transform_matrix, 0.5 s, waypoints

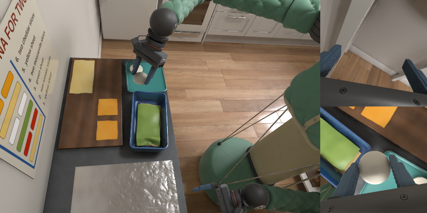R 768 -193 991, 31 29 -91, 69 -73 0, 54. L 559 241 736, 90 0 -44, 17 -93 33, 110. Camera 847 302 1559, -20 -52 -83, -98 13 15
right matrix: 0.659 0.685 0.310 0.768 0.622 -0.728 0.288 -0.193 0.423 0.003 -0.906 0.991; gripper: 0.054
left matrix: 0.412 0.166 0.896 0.559 0.373 -0.928 0.000 0.241 0.831 0.334 -0.444 0.736; gripper: 0.110

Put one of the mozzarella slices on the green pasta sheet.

right matrix: 0.698 0.638 0.324 0.758 0.580 -0.770 0.266 -0.069 0.419 0.002 -0.908 0.991; gripper: 0.053
left matrix: 0.411 0.165 0.897 0.560 0.374 -0.928 -0.001 0.241 0.831 0.336 -0.443 0.736
